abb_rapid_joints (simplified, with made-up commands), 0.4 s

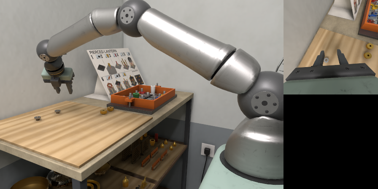R joints 3 57 5 55 -47 57 -94, 794 -125 108, 30 -55 -78, -89 -45 -3, 42. Torso joints 476. Base. Camera 52 559 328, 46 -86 -24, -88 -47 1
MoveAbsJ [2.6,57.0,5.1,55.1,-46.5,56.5,-94.0], v10, fine, tool0;
g_MoveTo 42.4;
Set_torso [476.0];
Set_base [0.0,0.0,0.0];

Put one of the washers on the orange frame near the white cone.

MoveAbsJ [0.8,63.2,6.1,47.3,-46.3,58.3,-97.4], v150, fine, tool0;
Set_base [-0.1,0.0,0.0];
